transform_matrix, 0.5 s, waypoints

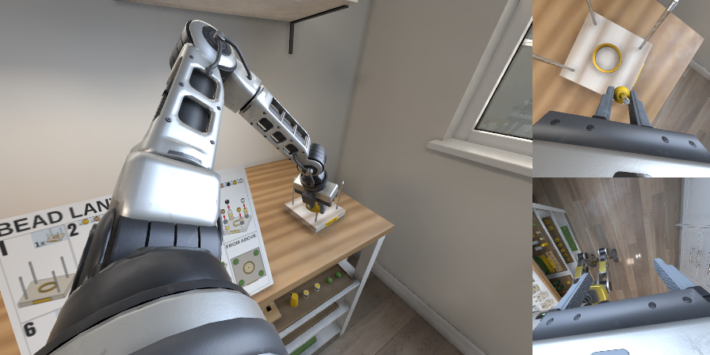R 305 -351 446, 0 0 -100, 0 -100 0, 110. L 448 425 87, 38 15 -91, 36 -93 0, 26. Base. Head 62 30. Camera 83 80 465, 41 77 -50, 88 -47 0
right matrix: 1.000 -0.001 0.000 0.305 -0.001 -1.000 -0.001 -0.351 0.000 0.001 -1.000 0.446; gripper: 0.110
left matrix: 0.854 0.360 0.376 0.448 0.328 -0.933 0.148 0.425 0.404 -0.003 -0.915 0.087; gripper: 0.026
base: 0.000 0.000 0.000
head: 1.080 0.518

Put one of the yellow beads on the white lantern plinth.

right matrix: 1.000 -0.001 0.000 0.305 -0.001 -1.000 -0.001 -0.352 0.000 0.001 -1.000 0.446
left matrix: 0.853 0.359 0.379 0.448 0.328 -0.933 0.147 0.425 0.406 -0.001 -0.914 0.045; gripper: 0.012
head: 1.078 0.519
